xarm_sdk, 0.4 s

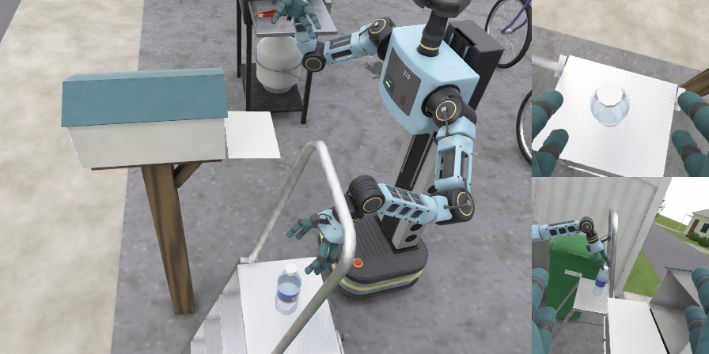R 441 -148 1291, 27 96 -7, 91 -23 35, 112, tips 19 -66 131, 19 66 131, -19 66 131, -19 -66 131. L 594 486 1023, 61 4 -79, 14 -99 6, 92, tips 19 54 131, 19 -54 131, -19 -54 131, -19 54 131. Camera 888 1066 1965, -20 -66 -73, -97 26 4
right.set_servo_cartesian([441.3, -147.8, 1291.5, 101.5, -68.9, 153.6])
right.set_gripper_position(850)
right.move_thumb(18.6, -65.8, 131.2)
right.move_index(18.6, 65.7, 131.2)
right.move_middle(-18.6, 65.7, 131.2)
right.move_ring(-18.6, -65.7, 131.2)
left.set_servo_cartesian([594.2, 486.0, 1022.8, 176.0, -37.4, 10.3])
left.set_gripper_position(698)
left.move_thumb(18.6, 54.1, 131.0)
left.move_index(18.6, -53.9, 130.9)
left.move_middle(-18.6, -53.9, 130.9)
left.move_ring(-18.6, 53.9, 130.9)

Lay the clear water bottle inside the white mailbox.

right.set_servo_cartesian([441.0, -148.3, 1291.6, 101.3, -68.8, 153.9])
left.set_servo_cartesian([600.6, 493.6, 1021.3, 180.1, -33.0, 11.3])
left.set_gripper_position(701)
left.move_thumb(18.6, 54.6, 130.3)
left.move_index(18.6, -53.6, 130.7)
left.move_middle(-18.6, -53.6, 130.7)
left.move_ring(-18.6, 53.6, 130.7)
